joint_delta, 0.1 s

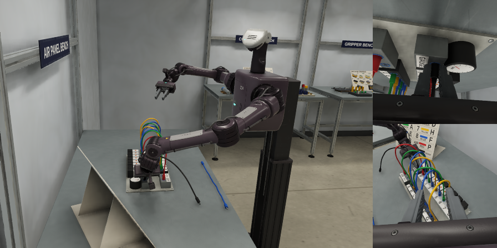R joints 108 95 -99 108 -46 41 -115, 497 -309 346, 44 76 -47, 87 -50 0, 33. L joints 70 33 -87 54 -54 32 27, 609 121 60, 5 -71 -70, 100 7 -1, 12. Torso joints 772. Base. Camera 705 1451 742, -20 -93 -30, -98 19 5

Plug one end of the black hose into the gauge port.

R500499500499500500500500 L499497497497499499500488 B500500500
